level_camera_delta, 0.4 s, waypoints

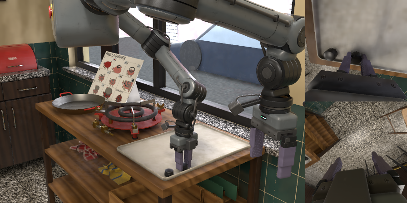R 260 367 717, 0 100 0, 30 0 -95, 94. L 109 613 1173, 0 100 0, 79 0 62, 31. Base. Camera 1484, 0 30 95, 100 1 0

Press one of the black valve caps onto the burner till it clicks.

R500500500 L500497500500500500469 B500500500
